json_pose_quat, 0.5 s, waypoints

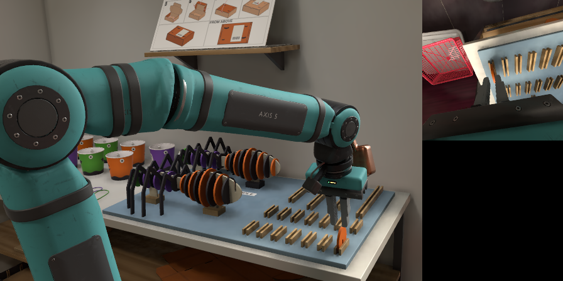R 520 -145 90, 26 1 -97, -3 100 0, 13. Camera -346 -433 475, 80 56 -22, 56 -83 -6
{"arm": {"position": [0.520, -0.145, 0.090], "rotation": [0.130, -0.017, 0.991, 0.001], "gripper": 0.013}}

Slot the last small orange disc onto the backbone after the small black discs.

{"arm": {"position": [0.519, -0.146, 0.075], "rotation": [0.130, -0.017, 0.991, 0.000], "gripper": 0.018}}
